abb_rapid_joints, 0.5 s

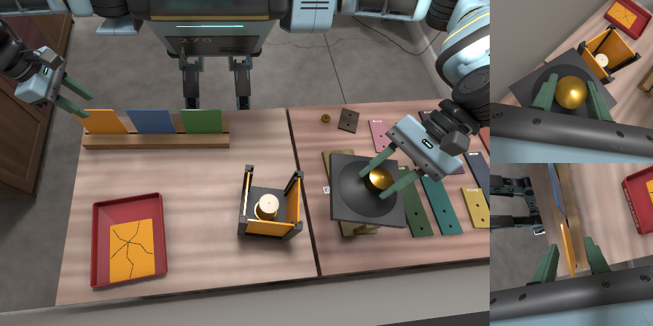R joints 143 85 -87 130 -59 87 -40, 362 -300 944, 2 42 -91, 100 -3 1, 41. L joints -23 121 68 88 129 -62 -35, 610 298 1012, 35 -56 -75, -84 -54 1, 42. Torso joints 290. Base. Camera 765 15 1474, -41 8 -91, 7 100 5
T_ROB_R: MoveAbsJ [143.0,85.5,-86.8,130.2,-58.7,86.5,-40.0], vmax, fine, tool0;
T_ROB_R: g_MoveTo 40.5;
T_ROB_L: MoveAbsJ [-22.9,120.6,68.3,87.9,128.9,-62.4,-35.3], vmax, fine, tool0;
T_ROB_L: g_MoveTo 42.2;
Set_torso [289.6];
Set_base [0.0,0.0,0.0];

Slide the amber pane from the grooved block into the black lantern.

T_ROB_R: MoveAbsJ [142.0,87.2,-87.2,131.4,-59.5,85.4,-41.0], vmax, fine, tool0;
T_ROB_R: g_MoveTo 21.5;
T_ROB_L: MoveAbsJ [-22.8,120.5,68.4,88.0,128.9,-62.4,-35.2], vmax, fine, tool0;
T_ROB_L: g_MoveTo 32.3;
